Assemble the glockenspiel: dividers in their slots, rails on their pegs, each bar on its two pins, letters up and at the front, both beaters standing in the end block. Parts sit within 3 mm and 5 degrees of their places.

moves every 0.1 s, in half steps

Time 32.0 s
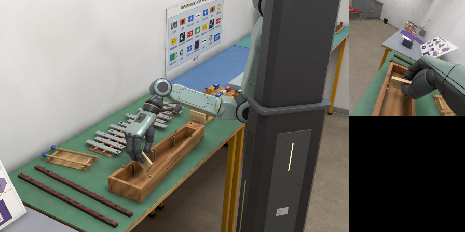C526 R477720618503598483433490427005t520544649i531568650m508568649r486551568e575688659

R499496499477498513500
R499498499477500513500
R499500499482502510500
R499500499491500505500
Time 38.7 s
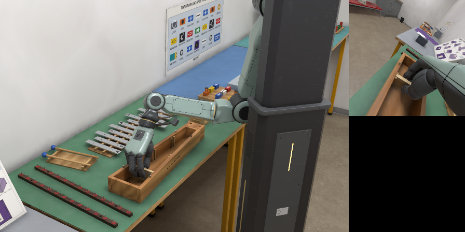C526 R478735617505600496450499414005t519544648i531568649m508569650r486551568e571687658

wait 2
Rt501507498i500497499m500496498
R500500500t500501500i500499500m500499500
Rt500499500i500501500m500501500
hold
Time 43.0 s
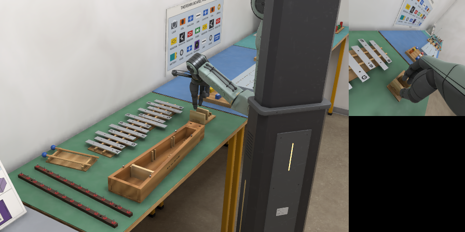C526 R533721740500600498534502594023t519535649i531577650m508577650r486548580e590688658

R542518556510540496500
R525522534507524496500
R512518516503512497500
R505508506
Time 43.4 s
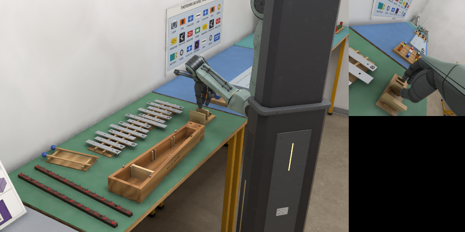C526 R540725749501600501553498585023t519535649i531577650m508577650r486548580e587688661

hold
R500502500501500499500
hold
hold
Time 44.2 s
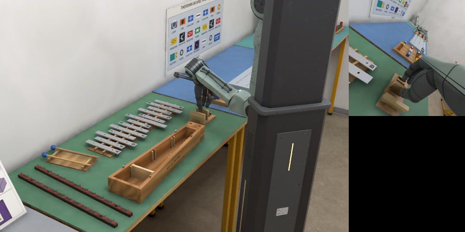C526 R540728749502600502553497585023t519535649i531577650m508577650r486548580e587688660

R499524499
R500524500
R500522500
R500516500
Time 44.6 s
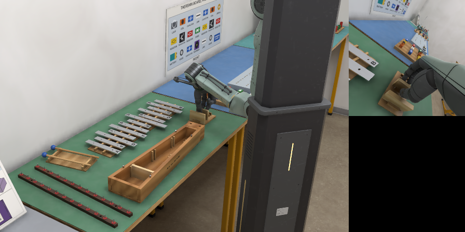C526 R540733749502600502553497585023t519535649i531577650m508577650r486548580e588688660

R500510500
R500506500
hold
hold
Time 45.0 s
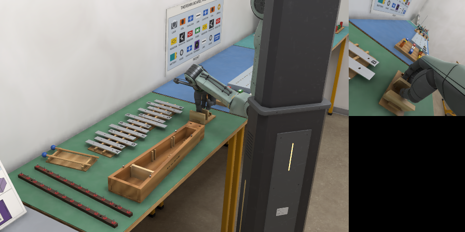C526 R540734749501600502553497585023t519535649i531577650m508577650r486548580e588688660

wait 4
Rt500504500i500497500m500496500
Rt500506500i500496500m500494500
Ri500496500
Rt500505500i500495500m500494500
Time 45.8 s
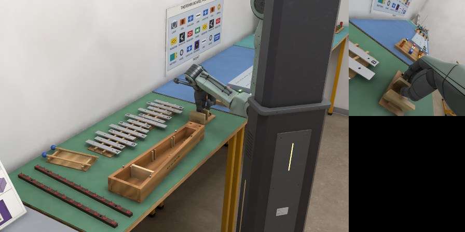C526 R540734749501600502553497585014t519540649i531573650m508572650r486548580e588688660

Rt500505500i500495500m500494500
Rt500505500i500495500m500494500
Rt500500499i500495500m500499500
Rt500504499i499499500m500498499
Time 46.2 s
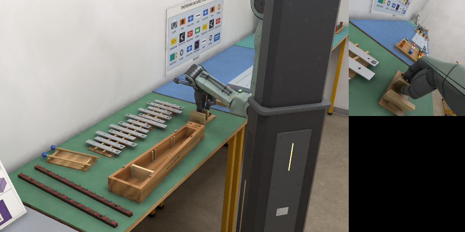C526 R540734749501600502553497585007t520542649i531569650m508568651r486548580e588688660

R500502500t501509497i499497498m500495497r500500498
Rt501515496i498496498m499493497r500500496
Rt502515495i499494498m499492496
Rr500500496
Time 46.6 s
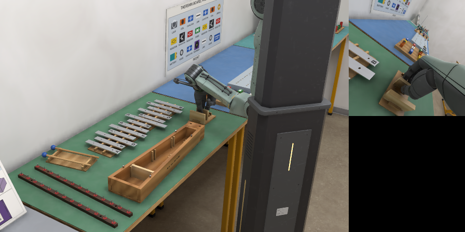C526 R540735749501600502553497585006t520544649i530569650m508568650r486549576e588688660

Rr500500497
Rr500500497
Rt501514496r500501497
R500490500
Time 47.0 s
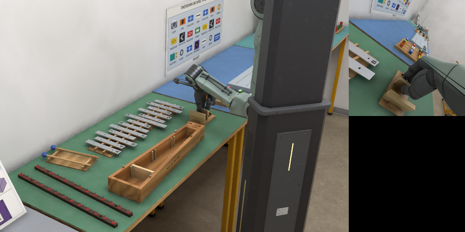C526 R540735749501600502553497585005t520544648i531569650m508567650r486549573e588688660

R500472500r500501497
R497454497500496500500
R492442494499484501500r500501497
R485440486497466503500
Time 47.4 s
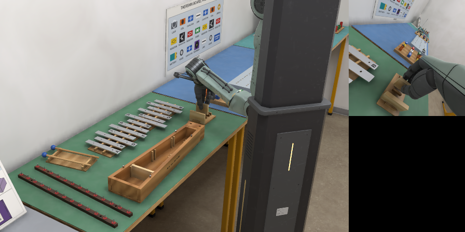C526 R539725748501600502548498588005t520544649i531569650m508567650r486550570e588688660

R479444476496448504500
R472454469496438504500r500501499
R469464466496432504500
R469470466496430501500
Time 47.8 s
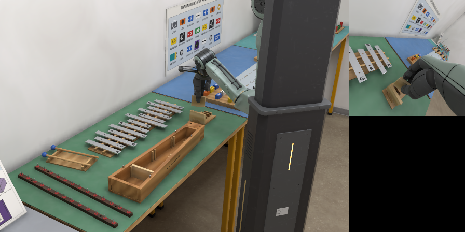C526 R533715741498600498505502600005t520544649i531569650m508567650r486551568e593688654

R470476463496432501500
R470480460497432503500
R470482457497430503500
R473486454497430503500
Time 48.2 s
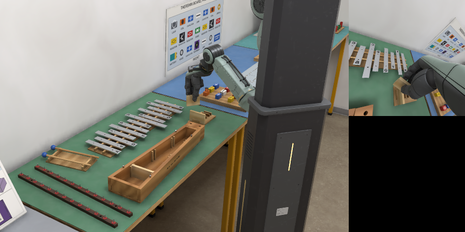C526 R527710732500600496453504588005t520544649i531569650m508567650r486551568e595688651

R473490452497430503500
R473494449499432501500
R476496446500432503500
R478498442500430506500
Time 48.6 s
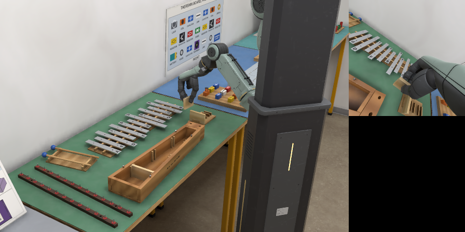C526 R521708721501600497415503552005t520544649i531569650m508567650r486551568e595688650

R481500439501430507500
R482502438499432508500
R483504435498432510500
R484506434499432511500
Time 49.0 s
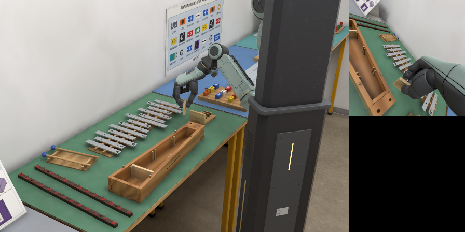C526 R517708707497600498400497501005t520544649i531569650m508567650r486551568e595688650

R486510430498432513500
R487512428495432512500
R489512427494432514500
R487514426491432514500
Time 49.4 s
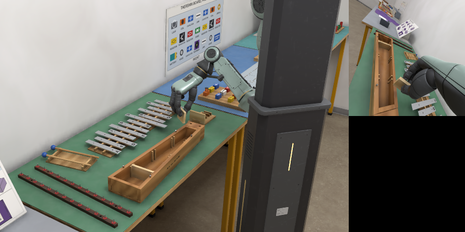C526 R514710691489599494414487451005t520544649i531569650m508567650r486551568e594688651

R487516428489432512500
R488520433488436511500
R488526438490444509500
R491530454491460505500t500513495i499493497m500493497
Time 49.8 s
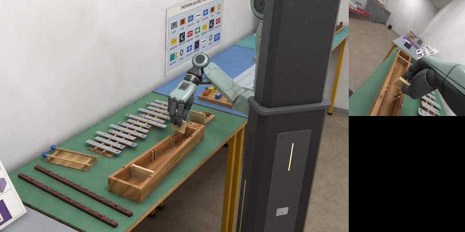C526 R511714676486597482447477418005t520544649i531569650m508567650r486551568e591688657

R497530476494480502500
R501524492496492501500
hold
R500502500
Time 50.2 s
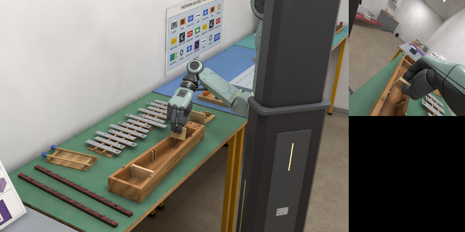C526 R511719672487597478456474414005t519543648i531568649m509567650r486551568e590688658

hold
hold
hold
R500502500500502500500
R497506500499506501500
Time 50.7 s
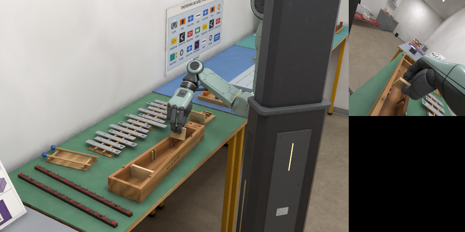C526 R511719672486597478455474415005t519543648i531568649m509567650r486551568e590688658

R497510500499508501500
R499510501
R501508504
R504506507
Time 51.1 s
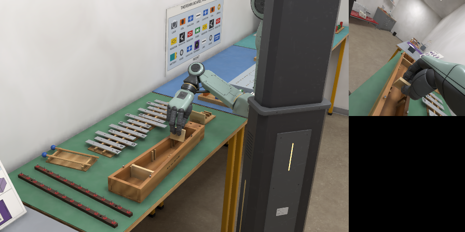C526 R511721673485596477453473416005t519543648i531568649m509567650r486551568e591688657

R505502509
R506500510
R506502510
R505504509
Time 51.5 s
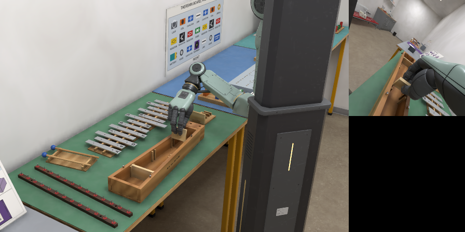C526 R512722675485596477453473416005t519543648i531568649m509567650r486551568e591688657

R505504509
R505504509
R505502509
R501502501507500496500
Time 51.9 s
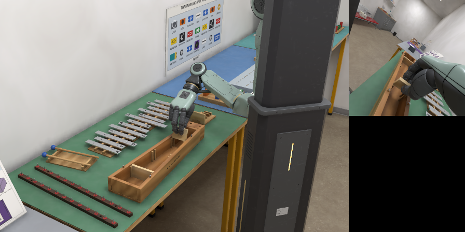C526 R513722677486596478453474416005t519543648i531568649m509567650r486551568e590688657

R496504493515500490500
R494506490519500488500
R494506490518500490500
R495508491515500492500
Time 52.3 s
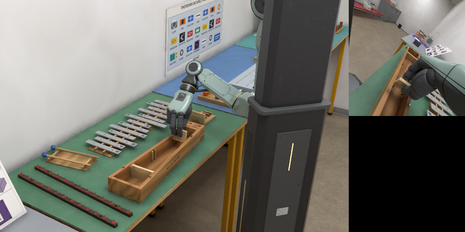C526 R512724675494599491451489413005t519543648i531568649m509567650r486551568e591688657

R498508494510500494500t502514496i499495498
R498508494509500495500
R496510496509500495500
R497510497
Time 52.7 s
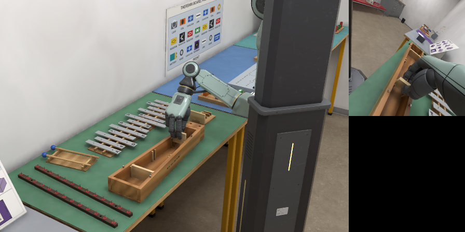C526 R511726674498600498451497413005t520544648i531568649m509567650r486551568e592688657

R499510499
R501512499
R501512499
R500510500
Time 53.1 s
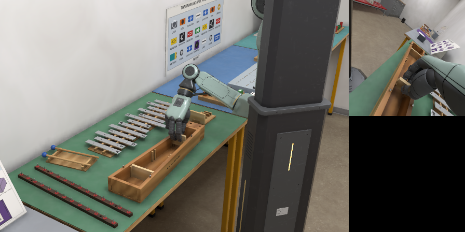C526 R511729674498600498451497413005t520544648i531568649m509567650r486551568e592688657

R500510500
R500512500
R500512500
R500510500
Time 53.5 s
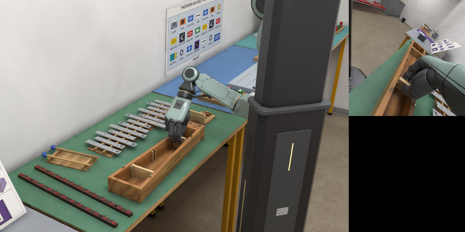C526 R511731674498600498451497413005t520544648i531568649m509567650r486551568e593688656

R501510499
R500510500
R500510500
R500508500
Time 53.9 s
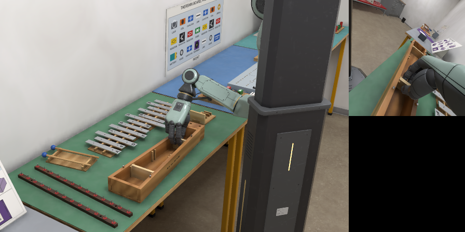C526 R511734674498600498451497413005t520544648i531568649m509567650r486551568e593688656

hold
R500502500
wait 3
R500500500t501507498i499497499m499496498
Rt500499500i500499500m500499500
Ri500501500m500501500
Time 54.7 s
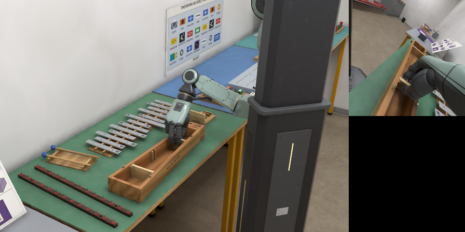C526 R511734674498600498451497413007t520542649i531569649m508568650r486551568e593688656

hold
Rt500500499i500502500m500501500
Rt500499500m500501500
Rt500495500i500505500m500506500r500500501
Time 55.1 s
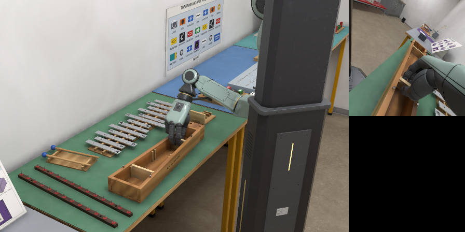C526 R511734674498600498451497413010t520541648i531571649m509570650r486551568e593688656

Rt500493500i500507500m500510499r500498505
Rm500507499r500499506
Rt500497500r500499506
R500498500r500499506
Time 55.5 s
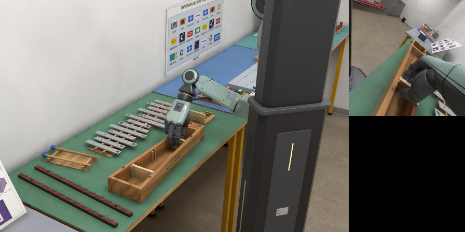C526 R511734674498600498451497413024t519535648i531577649m509577649r486550574e593688656

R500486500r500499505
R500468500r500499504
R500454500
R500448503500502500500
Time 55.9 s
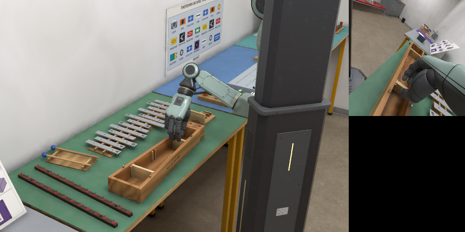C526 R511726674497600498451497413024t519535649i531577649m509577649r486549579e592688657

R500456516501518499500r500500501
R501466534504538496500
R503478551505554493500
R502488560506564492500
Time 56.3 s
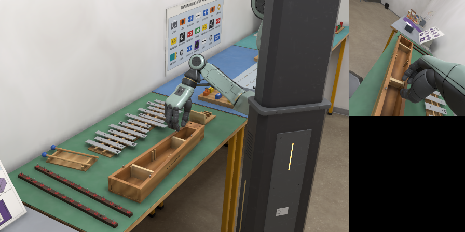C526 R512719683501600501425502433024t519535649i531577649m509577649r486549580e593688655

R503494564506568492500
R503496564506570492500
R505498563505572490500
R506500561503570492500
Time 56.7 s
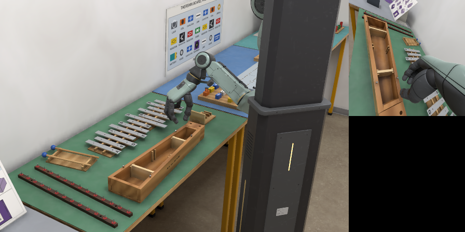C526 R513718697509600501402509481024t519535649i531577649m509577649r486549580e596688653

R508502563503570495500
R509502561503572495500
R511502557500570494500
R514504555502570496500
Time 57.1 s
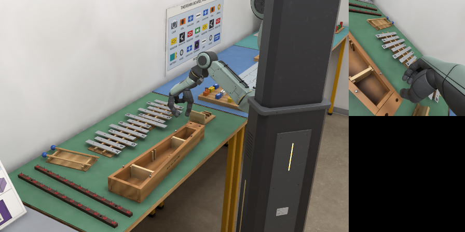C526 R515718710512599494407513535024t519535649i531577649m509577649r486549580e596688652

R515504553503570497500
R518504551501570499500
R521504548503572500500
R524504545506572500500
